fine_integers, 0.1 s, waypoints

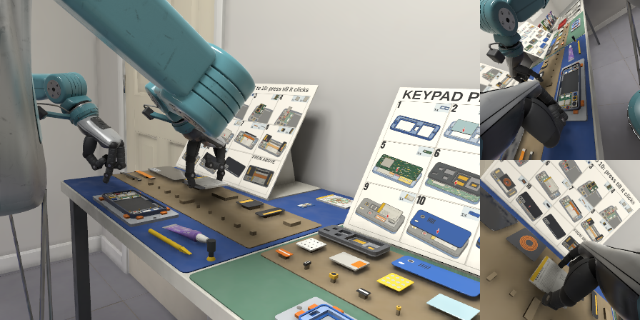R 486 12 47, 1 0 -100, 100 1 1, 40, tips 15 8 125, 16 81 126, 6 44 67. L 309 155 41, 1 0 -100, -59 81 0, 0, tips 21 -44 80, 17 -48 124, 6 -44 75. Base. Camera 24 -680 252, 61 77 -19, 78 -62 4
48595,1224,4668,22042,22343,143,3951,1472,794,12479,1562,8123,12570,611,4368,6665,30903,15460,4143,-9750,29764,-20,0,2131,-4416,8017,1729,-4818,12423,590,-4370,7469,0,0,0

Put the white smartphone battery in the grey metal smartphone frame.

45620,1817,4661,21947,22390,-53,2505,1498,1267,12481,1518,7690,12546,608,4369,6654,30917,15476,4146,-9748,29879,49,0,2206,-4395,8090,1728,-4829,12426,591,-4387,7466,-43,-7,-3
